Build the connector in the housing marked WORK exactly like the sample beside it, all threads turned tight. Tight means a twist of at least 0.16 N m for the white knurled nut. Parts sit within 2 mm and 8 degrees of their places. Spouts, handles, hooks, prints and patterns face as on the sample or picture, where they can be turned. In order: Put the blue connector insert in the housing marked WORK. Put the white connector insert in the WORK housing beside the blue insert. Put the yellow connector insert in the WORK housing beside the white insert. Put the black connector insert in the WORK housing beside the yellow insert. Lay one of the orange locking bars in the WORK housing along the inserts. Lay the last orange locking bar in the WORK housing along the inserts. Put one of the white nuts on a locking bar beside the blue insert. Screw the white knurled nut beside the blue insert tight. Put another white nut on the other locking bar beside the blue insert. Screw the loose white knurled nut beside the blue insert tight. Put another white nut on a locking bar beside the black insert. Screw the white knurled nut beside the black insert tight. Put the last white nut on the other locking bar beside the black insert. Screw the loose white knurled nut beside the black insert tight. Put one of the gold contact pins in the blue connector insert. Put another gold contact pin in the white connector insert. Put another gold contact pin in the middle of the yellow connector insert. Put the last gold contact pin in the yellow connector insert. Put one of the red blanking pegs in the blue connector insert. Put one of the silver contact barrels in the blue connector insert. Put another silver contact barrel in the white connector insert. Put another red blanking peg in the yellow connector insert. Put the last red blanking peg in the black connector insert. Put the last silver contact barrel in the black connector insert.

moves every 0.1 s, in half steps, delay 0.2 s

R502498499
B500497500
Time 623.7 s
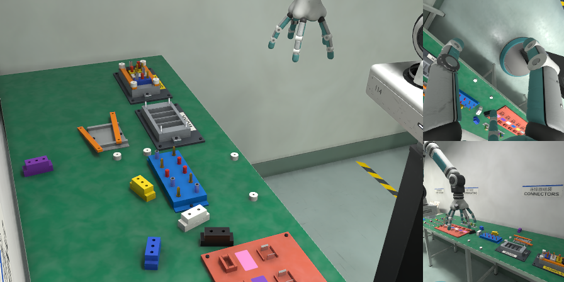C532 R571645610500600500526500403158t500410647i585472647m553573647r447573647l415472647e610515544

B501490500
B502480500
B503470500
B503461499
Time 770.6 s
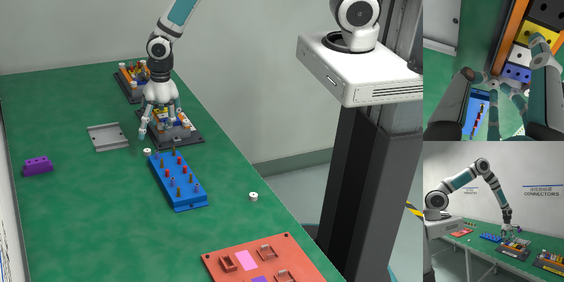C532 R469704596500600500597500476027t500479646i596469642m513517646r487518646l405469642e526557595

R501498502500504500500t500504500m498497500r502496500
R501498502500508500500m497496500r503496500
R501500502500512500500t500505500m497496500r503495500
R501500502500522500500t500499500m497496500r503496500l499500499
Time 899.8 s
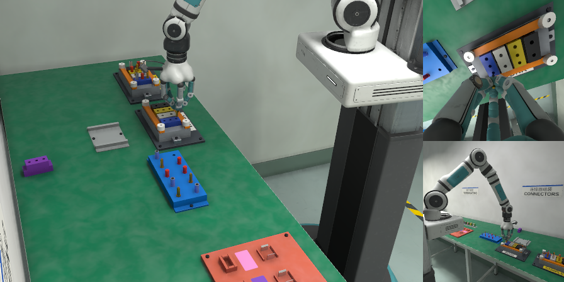C532 R480695610500600500583500556001t500492646i508498647m505507646r495508646l492498647e535547602

R503508500
R503510500
R503510500
R501506502
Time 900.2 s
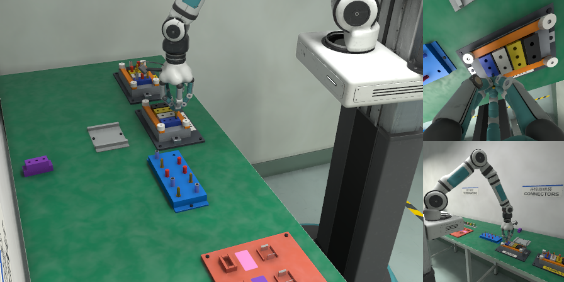C532 R479696610500600500583500556001t500492646i507498647m505507646r495508646l492498647e534548603

hold
hold
hold
hold
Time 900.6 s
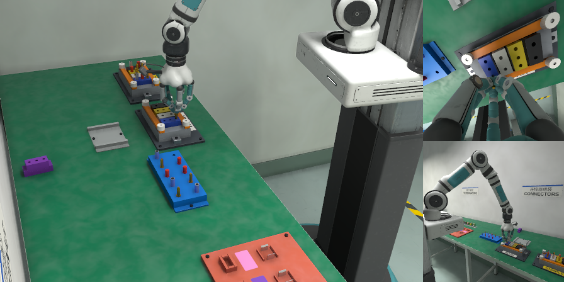C532 R479698610500600500583500556001t500492646i507498647m505507646r495508646l491498647e534549603

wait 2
R503506500
R504512499
R503514498
R503514498
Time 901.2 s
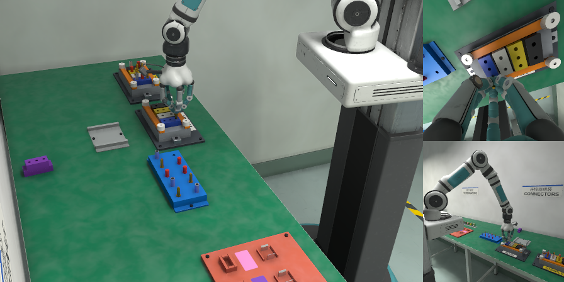C532 R479698610500600500583500556001t500492646i507498647m505507646r495508646l492497647e533549603

R503510500t500527479i460514456m478468464r521466462l539514459
hold
R503506500
hold
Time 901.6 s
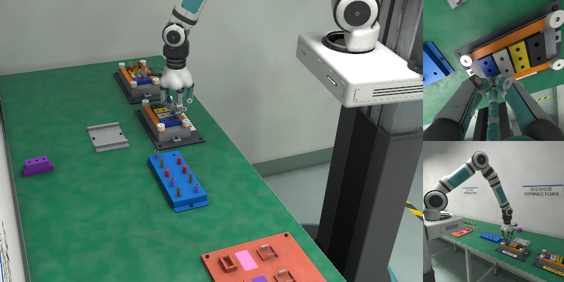C532 R479700610500600500583500556001t500492646i507498647m505507646r495508646l492498647e532551603

hold
hold
R503508500
R503514500
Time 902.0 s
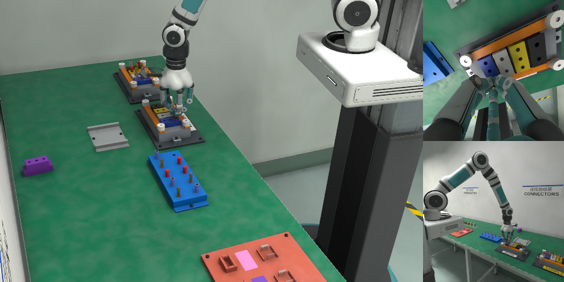C532 R479700610500600500583500556001t500492646i507498647m505508646r494508646l492498647e532551603

R504516499
R504516499
hold
R506514501t500529476i461512459m477467462r524467461l539512460
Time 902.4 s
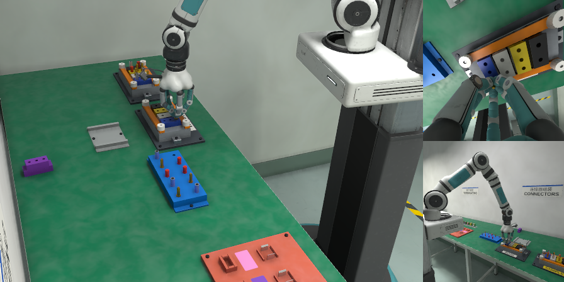C532 R479702609499600500583501556001t500492646i507498647m505508646r494508646l492498647e531552603

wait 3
R503508500t500516490i477507483m487481484r514481484l523507483
R503502500t500501500i499500500m499500500r500499500l500501500
R503502500t500499500i500500499m500501500r500501500l499500500
Ri500500499
Rt500500499i500500499m500500499r500500499l501500499
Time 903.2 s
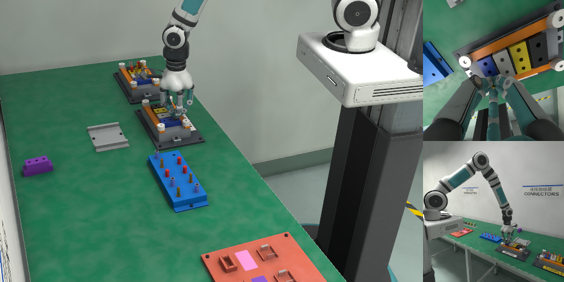C532 R479701609500600500583500556004t500491647i509497648m505509647r494509647l490497648e532552603

R503500500t500499499i500500499m500500499r500500499l500500499
R503494500t500496499i504499499m502503499r498503499l497499499
R503486500t500496499m502503499r498503499l496499499
R502470499t500498500i503499500r499502500
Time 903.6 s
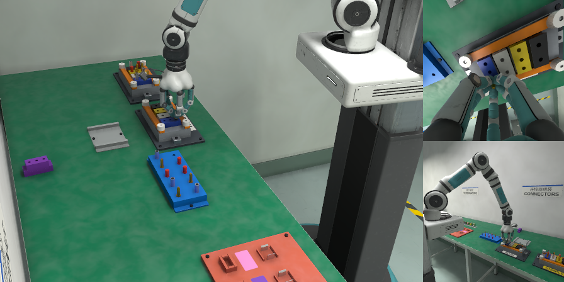C532 R479702609500600500583500556007t500489646i510497647m506510646r493510647l489497647e532552603

R502460496i503499500m501501500l498499500
R499468483t500499501m501500501
R496482465
R493492438
